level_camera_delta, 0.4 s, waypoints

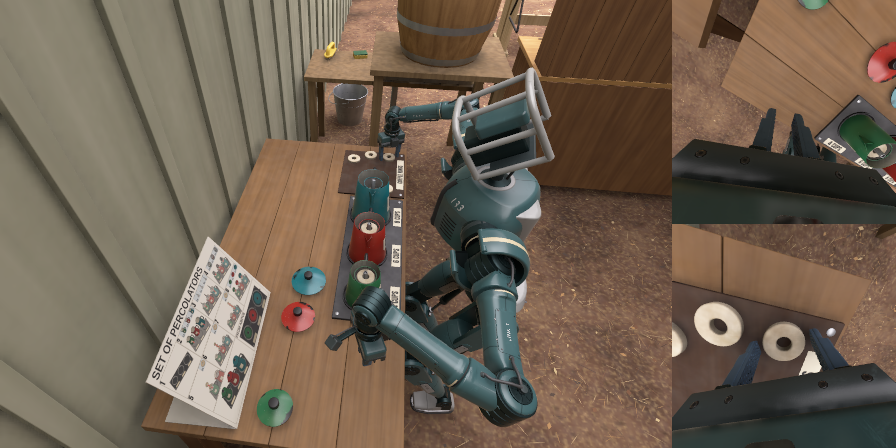R 242 1089 1477, 0 100 1, 94 0 33, 69. L 69 881 426, -1 100 0, -25 0 97, 24. Base. Camera 1103, 0 72 69, 100 0 0

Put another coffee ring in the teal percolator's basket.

R500500500500500500481 L500500500500500500501 B500500500
